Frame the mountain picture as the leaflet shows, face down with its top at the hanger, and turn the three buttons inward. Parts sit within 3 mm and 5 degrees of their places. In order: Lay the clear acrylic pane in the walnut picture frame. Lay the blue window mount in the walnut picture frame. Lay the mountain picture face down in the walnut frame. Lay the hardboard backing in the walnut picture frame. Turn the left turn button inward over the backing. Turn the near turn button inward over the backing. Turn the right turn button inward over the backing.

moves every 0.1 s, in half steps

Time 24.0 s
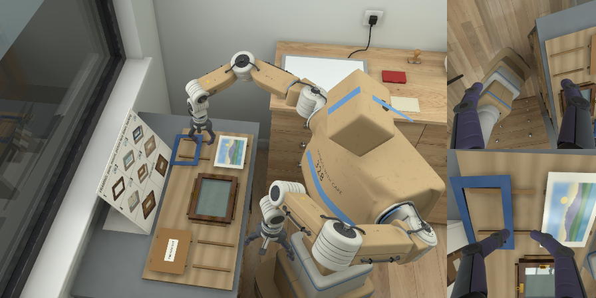C550 R467859561503600501598497481044t500468646i500528647e512765569 L525816410500600500407500537126t500575646i500426647e557730369

R508512573495518494500t500469499i500535499
R508512573495518494500t500480499i500523499
R506512562496514495500
R505506544498510496500t500497500
R504502525500506497500
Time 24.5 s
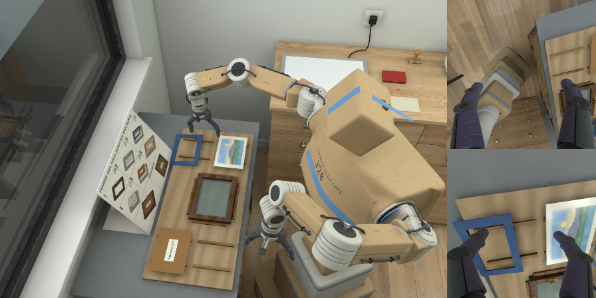C550 R468863578509599495594490468110t500436646i500563647e509770565 L525816410500600500407500537126t500575646i500426647e557730369

hold
R504496501
hold
hold
hold
hold
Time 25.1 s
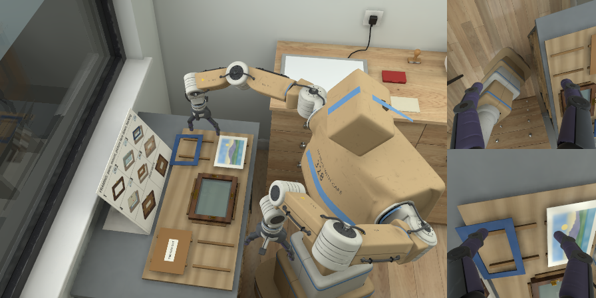C550 R468864580510599496594489467110t500436646i500563647e508771564 L525816410500600500407500537126t500575646i500426647e557730369

R507496498
hold
R507496498
hold
hold
hold
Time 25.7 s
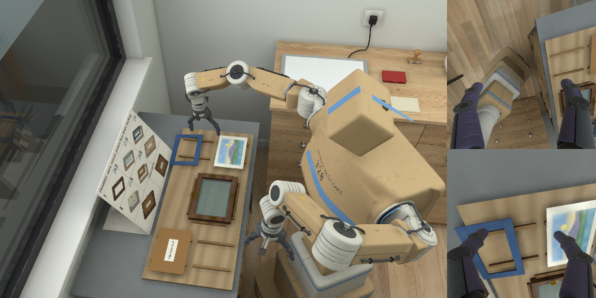C550 R468864580510599496594489467110t500436646i500563647e509771564 L525816410500600500407500537126t500575646i500426647e557730369

B497496506
B491487519
B485477533
B481469544
B478465550
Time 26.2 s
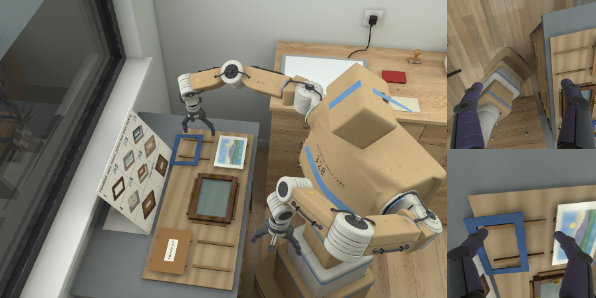C550 R460864578510599496596490475110t500436646i500563647e502771567 L531816414500600500404500529126t500575646i500426647e567730376

B477463551
B480468544
B485476535
B491487520
hold
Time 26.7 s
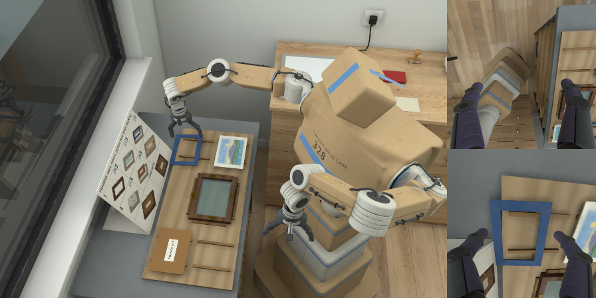C550 R447864574511599498599489489110t500436646i500563647e490771568 L541816422500600500401500515126t500575646i500426647e582730388

hold
hold
hold
hold
hold
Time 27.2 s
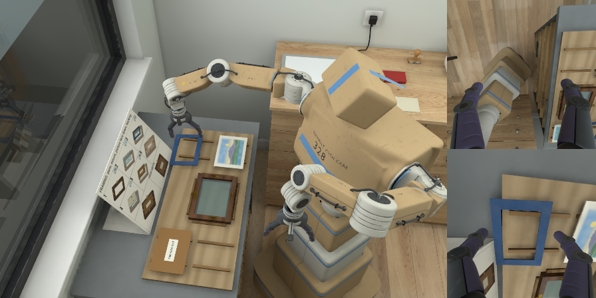C550 R447864574510599498599489489110t500436646i500563647e490771569 L541816422500600500401500515126t500575646i500426647e582730389

hold
hold
R507512498
R508530499
R508538499
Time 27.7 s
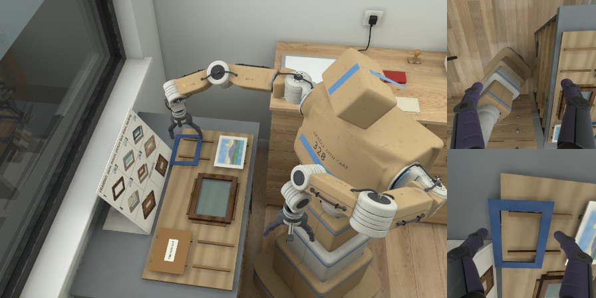C550 R447867574511599498599489489110t500436646i500563647e490773568 L541816422500600500401500515126t500575646i500426647e582730389

R508536496499502502500
R507526498
R507516498
hold
R506500499
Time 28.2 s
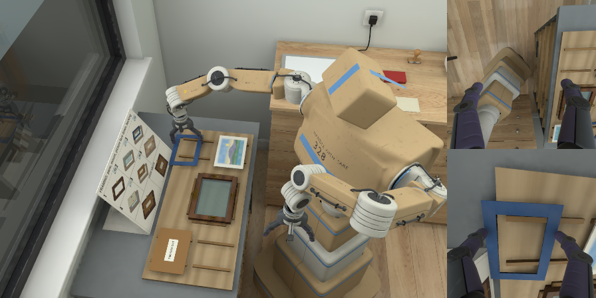C550 R448874573510599497599490488111t500436646i500564647e490777567 L541816422500600500401500515126t500575646i500426647e582730389

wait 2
Rt500508500i500495500
hold
Ri500494500
Rt500504501i500493501
R508498499i500493501
Ri500493501
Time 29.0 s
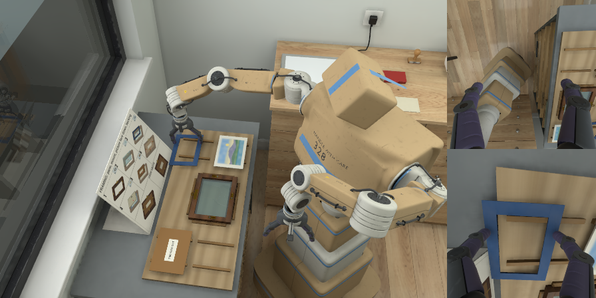C550 R448874573509600497599490488104t500440646i500560646e490777567 L541816422500600500401500515126t500575646i500426647e582730389

Rt500499501i500493501
Rt500511502i500481502
Rt500524501i500463499
Rt500535498i500448493
Rt500534498
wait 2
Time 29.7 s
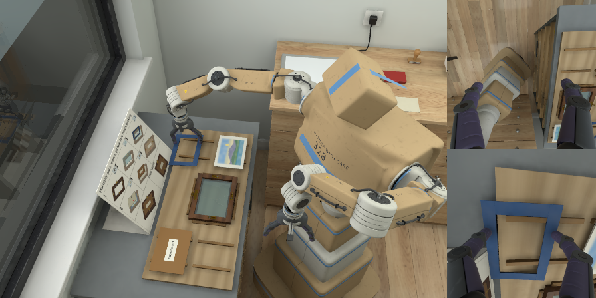C550 R448874573510599497599490488101t500441646i500559646e490777567 L541816422500600500401500515126t500575646i500426647e582730389

hold
R506482499
R506462499
R508438496
R514424488
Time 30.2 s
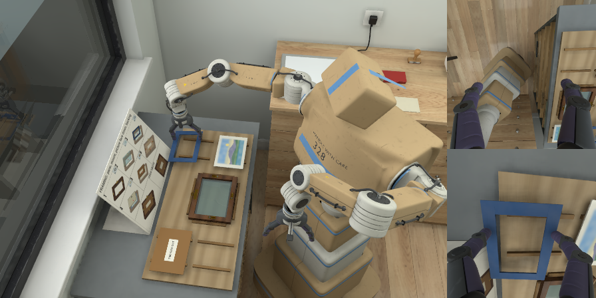C550 R448867573510599497599490488100t500441646i500558646e491772570 L541816422500600500401500515126t500575646i500426647e582730389

R529436462503500500500
R543460432504500501500
R551478416506500502500
R553492412504502501500
R552498411503502500500
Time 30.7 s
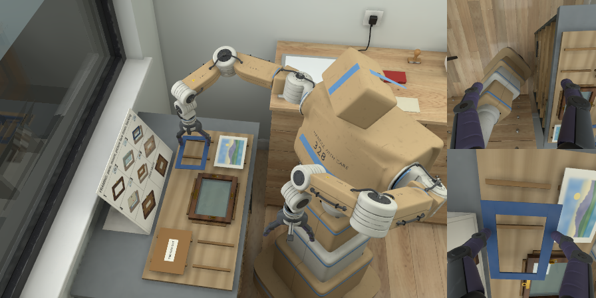C550 R459858555507600502599493487100t500441646i500558646e495766579 L541816422500600500401500515126t500575646i500426647e582730389

R553500410504502501500
R555498411e484494471
R556498409502500501500
R552498411503502502500
R553500410504502501500e469490434
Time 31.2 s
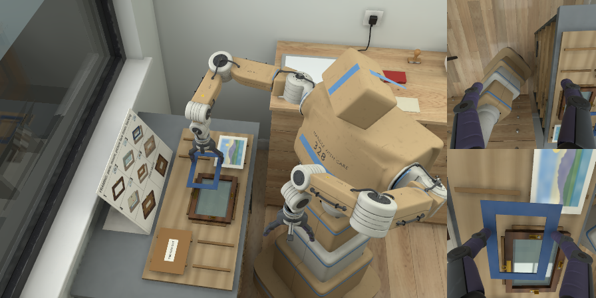C550 R471858533505600505599496486100t500441646i500558646e491766571 L541816422500600500401500515126t500575646i500426647e582730389

R552500414504502501500
R547502418
R535514434502500501500
R520522450
R510522467
